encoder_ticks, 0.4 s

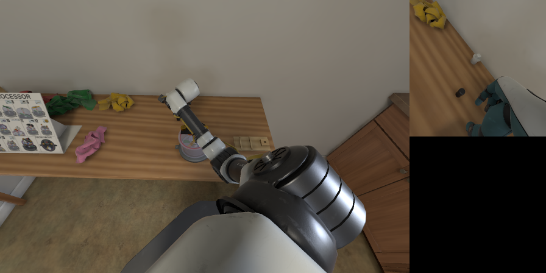R joints 25 17 91 3 -82 21, 550 -372 133, -1 0 -100, 92 -39 -1, 20, tips 15 22 124, 15 71 126, 6 44 74, -10 40 66, -21 39 60. Torso joints 456. Base. Head -43 53. Camera 46 -55 690, 44 -41 -80, -68 -73 0
2327,2236,3085,2080,1119,2289,20,15,22,124,15,71,126,6,44,74,-10,40,66,-21,39,60,456,0,0,2048,1558,2647

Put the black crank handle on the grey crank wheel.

2458,2211,2767,2108,1327,2170,20,15,23,124,15,70,126,6,44,74,-10,40,66,-21,39,59,456,0,0,2048,1560,2647
